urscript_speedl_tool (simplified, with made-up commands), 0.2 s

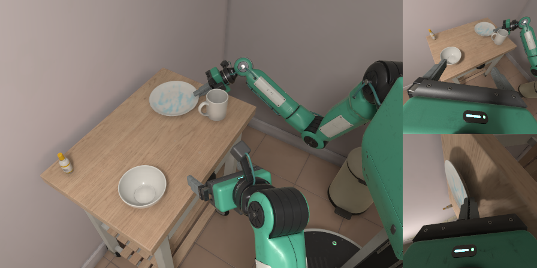R -14 839 912, -84 51 -18, 50 86 11, 2. L 36 565 364, -40 58 71, 90 13 41, 110. Camera 1743, 0 77 64, 100 0 0

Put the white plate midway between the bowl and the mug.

right: speedl(in_tool([-0.001, -0.055, -0.044, 0.18, 0.00, 0.00]), a=5)
right: rq_move(255)
left: speedl(in_tool([0.000, 0.000, 0.000, 0.00, 0.00, 0.00]), a=5)
left: rq_move(0)
